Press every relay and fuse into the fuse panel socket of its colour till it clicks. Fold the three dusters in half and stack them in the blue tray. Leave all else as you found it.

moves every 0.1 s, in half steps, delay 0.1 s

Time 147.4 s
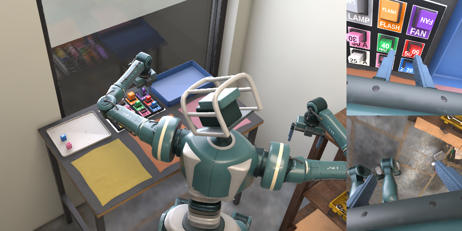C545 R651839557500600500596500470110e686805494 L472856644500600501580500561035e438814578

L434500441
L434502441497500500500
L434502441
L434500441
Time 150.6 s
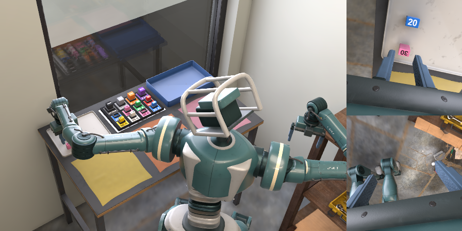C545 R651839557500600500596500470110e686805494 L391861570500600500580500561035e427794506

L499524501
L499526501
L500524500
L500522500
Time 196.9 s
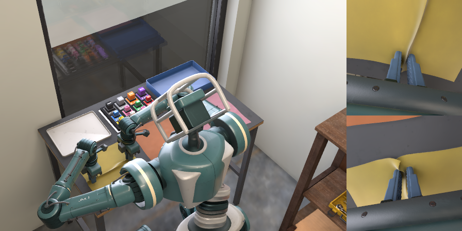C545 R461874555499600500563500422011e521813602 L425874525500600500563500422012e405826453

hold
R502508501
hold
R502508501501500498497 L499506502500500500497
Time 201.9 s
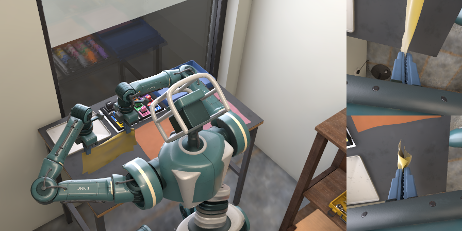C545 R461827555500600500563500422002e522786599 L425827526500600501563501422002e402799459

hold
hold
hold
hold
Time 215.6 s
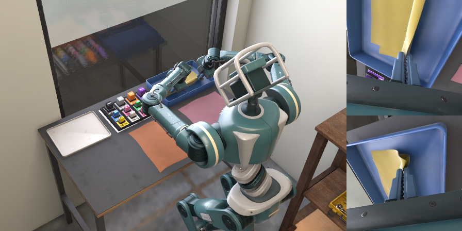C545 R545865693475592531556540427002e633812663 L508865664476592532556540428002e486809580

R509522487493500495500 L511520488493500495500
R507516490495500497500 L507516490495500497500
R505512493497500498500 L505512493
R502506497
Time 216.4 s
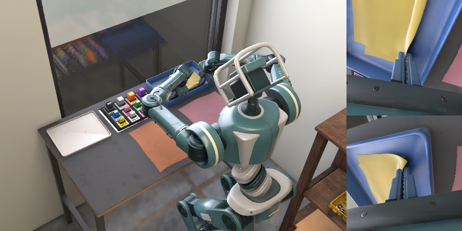C545 R547870690479594527558534426002e633813663 L510870661479594527557534426002e486812580

hold
hold
hold
hold
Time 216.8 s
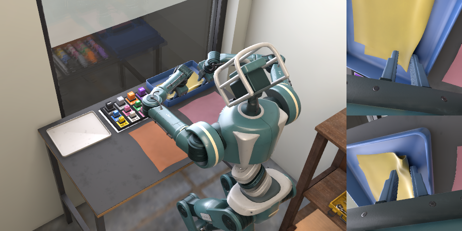C545 R547870690479594527558534426024e633813663 L510870661479594527557534426024e486812580

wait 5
R501494498 L501496498
R501488498 L502488497
R502480497e504484501 L503480495
R505474493 L505474496
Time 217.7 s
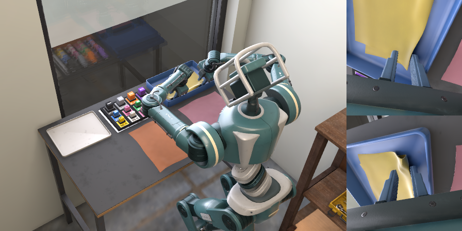C545 R547868690479594527558534426024e634813663 L510869661479594527557534426024e486811580

R507468493 L506468495
R507464493 L507464493498500499500
R509462491497502498500 L507464490497500498500
R507462490495502497500 L507462490495500497500
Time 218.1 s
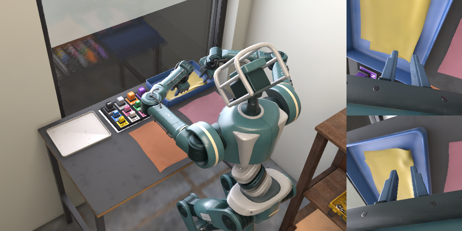C545 R549861688479594527558534426024e635809663 L512862659479594527558534426024e486808580

R507464490495500494500 L507462490493500495500
R507464490493498493500 L510464490492500494500
R507462490492500494500 L508464489492500494500
R508464489492500494500 L508464489492500494500
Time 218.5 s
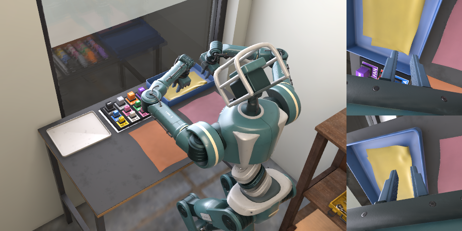C545 R550853686483596522559528424024e635806663 L513854657483596522559528424024e486805580

R508468489493500495500 L509468491492500494500e504478501
R507472490493500495500 L509472491493500495500
R506478495495500497500 L505478493495500497500
R502484497497500498500 L502486494
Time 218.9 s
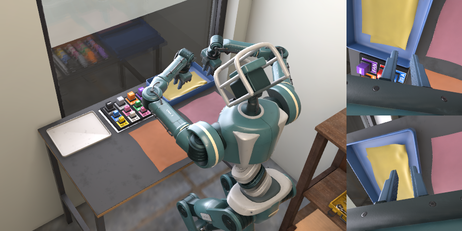C545 R552847684486597518559522423024e634803663 L515848655486598517560522423024e487800580

L501492498498500499500
hold
hold
hold
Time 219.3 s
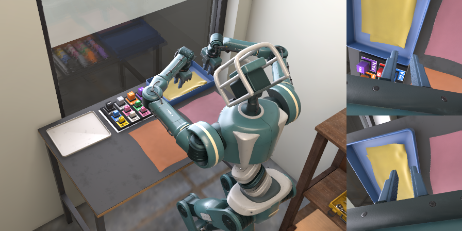C545 R552845684487598517559521422024e634802663 L515846655487598516560521423024e487800580

R496500488498500499500 L495500489
R492500477497500498503 L492502477498500499503
R485500462497500498500 L483502461497500498500
R481502450497500498500 L479502451495502497503
R478502438495502497500 L475502438495502497500
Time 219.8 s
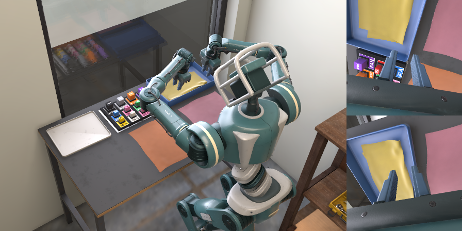C545 R551845679488598515560519422027e632802663 L513846651488598515560519422027e483800577

R474502430495502494505 L472502432495500497503
R473502427495500494500 L472502429493500495500
R472502426493500495500 L470502428493502495500e456500442
R472502426493502495500 L470502428493502495500
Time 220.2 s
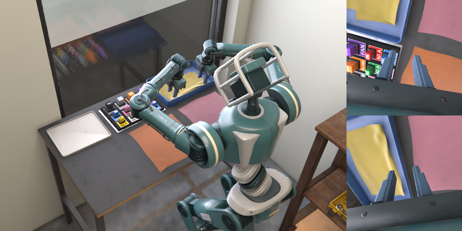C545 R545846665492599512560515421032e625801663 L508847637491599512560515421032e474802567

R472502426493502495504 L470502428493500495505
R473502427495500497500 L472502429493500495500
R473504427493500495503e454494492 L472504429493502495500
R472502426493500495500e451492490 L470502428493502495500
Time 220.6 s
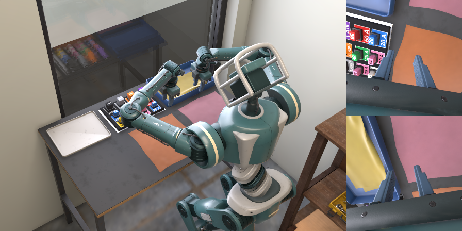C545 R540846650495600508559510420036e616801662 L502847622494599508560510420037e466802554

R472502426493502495500 L470502428493502495505
R473504427493502495500 L472502429493502495500
R473504427493500495504 L472504429493500495500
R473508427494500498500 L472508429494500498500
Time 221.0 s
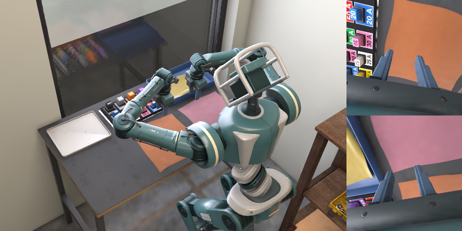C545 R534847634498600504559504419039e605800660 L496847607498600504559505419042e460804540

R473512427496500499500 L473514427494502498500
R475518428497500498500 L476518429
R476522429497500498500 L475522431497500498503
R478528431 L477528432
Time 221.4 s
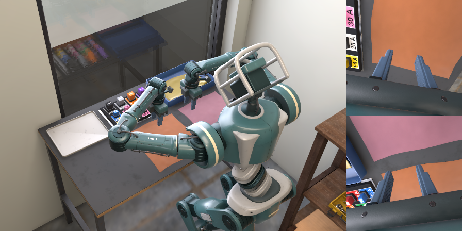C545 R529849619500600501559501419043e594801656 L491850592499600501558501419042e457806525

R479530433 L477532435
R481528440 L483530441
R484526450 L484526450
R488520462 L488520462
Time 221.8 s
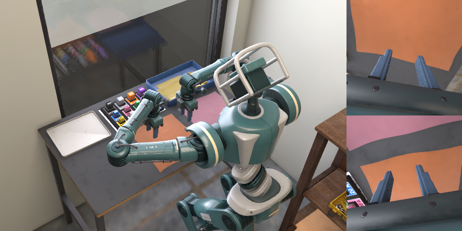C545 R524855605500600500559500419043e585804650 L486856578500600501558500419045e458808508

R491514471 L491514474
L496506485
L499502494
R500500500
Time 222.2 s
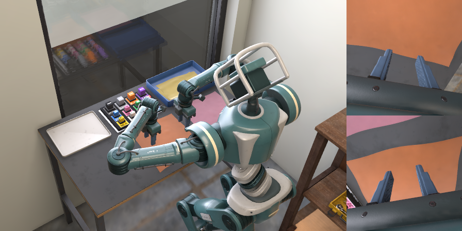C545 R522858599500600500559500419043e581805647 L484859572500600500558500419045e459809501

hold
hold
hold
R500506500 L500504500
R500510500 L497510500
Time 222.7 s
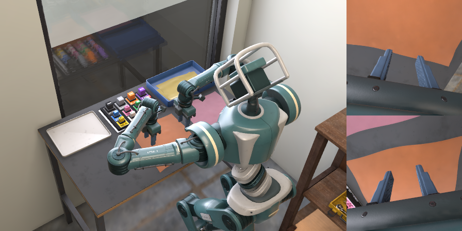C545 R522858599500600500559500419043e581805647 L484859572500600500558500419045e459809501

R499516502 L497518500
R499522502 L498522499
R499528502 L500528500
R499530502 L498530499e501502498
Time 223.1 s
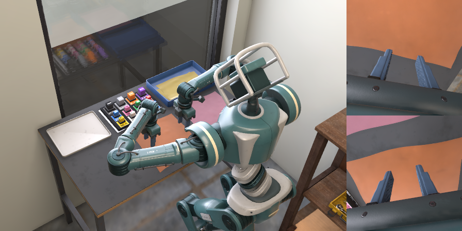C545 R522862599500600500559500419043e581807647 L484862572500600500558500419045e460810501

R499532502501502498500 L497532500498500499500
R497532500 L497530500
R498530499 L498530499
R500524500 L498524499
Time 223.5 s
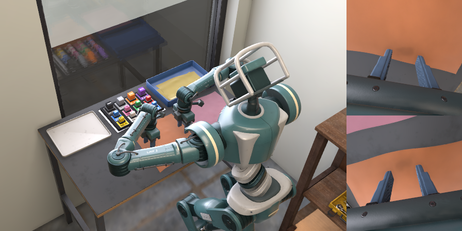C545 R522868599501600500558500419043e580810647 L484869572500600499558499419045e460811501

R499516502 L498518499
R499512502 L499514502
R500508500
hold
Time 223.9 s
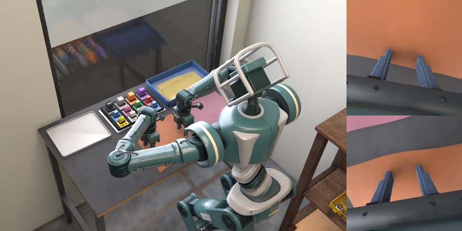C545 R522872599501600500558500419043e580812647 L483873572500600499558499419045e460812501

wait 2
L500500500
R500504500 L500504500
R500506500 L500506500
R500508500 L500506500
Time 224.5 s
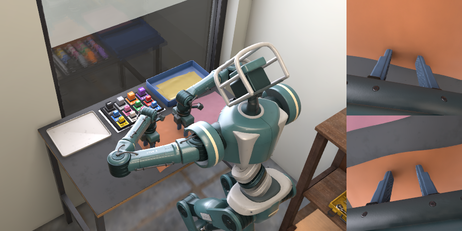C545 R522873599501600500558500419043e580812647 L483873572500600499558499419045e460812501

R500506500 L500506500
R500506500 L500506500
R500508500 L500506500500500500497
L500508500
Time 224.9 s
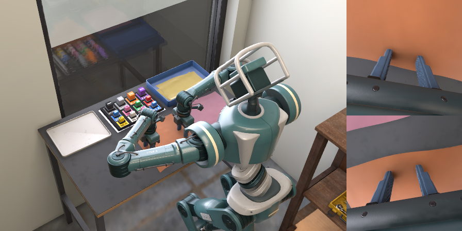C545 R522874599500600500558500419043e580813647 L483874572500600499558500419045e460813501

R500506500
L500506500
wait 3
R500506500500500500500
hold
L501504498
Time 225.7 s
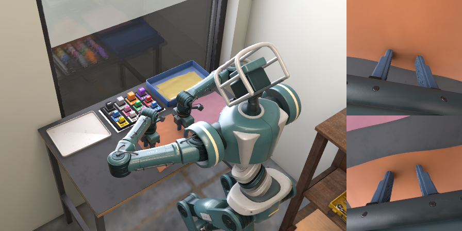C545 R522874599500600501558500419043e580813647 L483874572500600499558500419042e460813501

hold
R500504500 L500506500
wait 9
R500506500
R500506500500500500495 L500506500500500497496
hold
hold
hold
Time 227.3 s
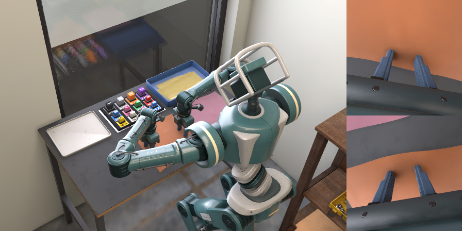C545 R522874599500600501558500419039e580813647 L483874572501600500558499419039e460813501

R499506502500500500495 L501506498500500500495
hold
hold
hold
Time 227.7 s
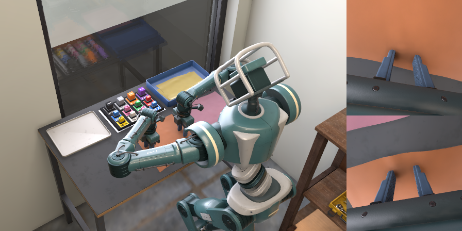C545 R522874599500600501558500419034e580813647 L483874572500600500558500419034e460813501

R500506500500500500495 L501506498498500499495
hold
hold
hold
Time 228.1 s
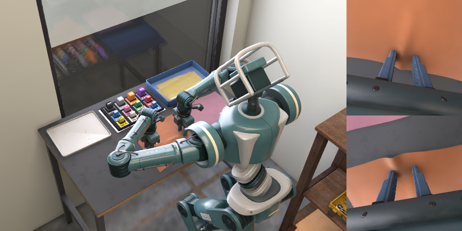C545 R522874599500600501558500419030e580813647 L483874572500600500558499419029e460813501

R500506503500500500495 L501506498498500499495
hold
hold
hold
R499506502500500500495 L501506498500500500495
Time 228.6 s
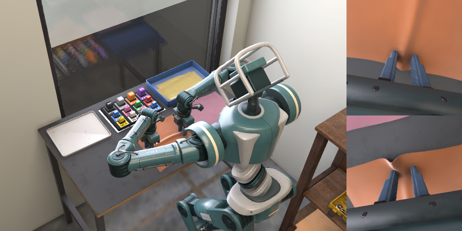C545 R522874599500600500558500419026e580813647 L483874572500600499558499419025e460813501

hold
hold
hold
R500506500500500500495 L498506499500498497496
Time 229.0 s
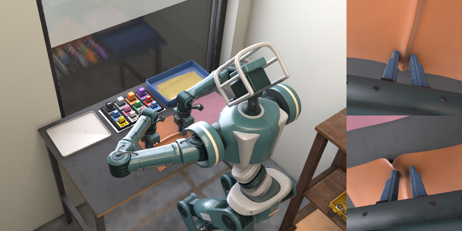C545 R522874599500600500558500419021e580813647 L483874572500600500558500419020e460813501

hold
L498506499498500499500
hold
R500506503500500500495 L500506497500500500495
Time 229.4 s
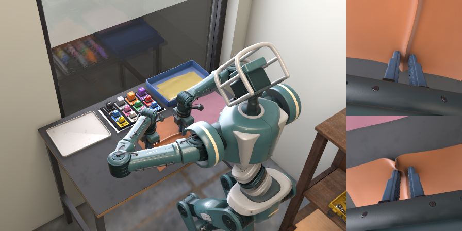C545 R522874599500600500558500419017e580813647 L483874572501600500559499419017e460813501

hold
L501506498
hold
R500506500501500498496 L501506498498500499496
